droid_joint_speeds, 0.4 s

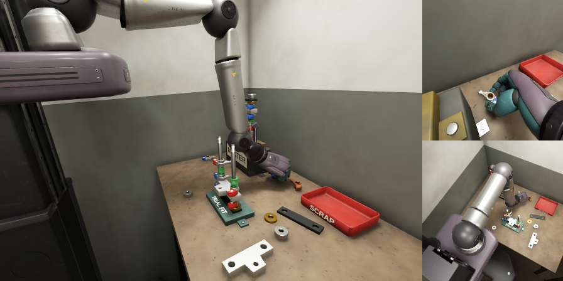R joints -4 91 -5 83 11 -41 52, 618 7 17, 39 38 -84, 70 -71 0, 12, tips 15 27 124, 16 65 125, 7 44 74, -10 40 65, -22 39 59. Torso joints 902. Base. Camera 165 -512 372, 33 89 -30, 93 -36 -6

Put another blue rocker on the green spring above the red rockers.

[-0.01, -0.06, -0.01, 0.06, -0.01, 0.00, 0.01, 1.00, 0.003, 0.021, -0.005, 0.002, -0.021, -0.007, 0.000, 0.000, -0.005, 0.000, 0.000, -0.005, 0.000, 0.002, -0.003, 0.000, 0.000, 0.000, 0.000]
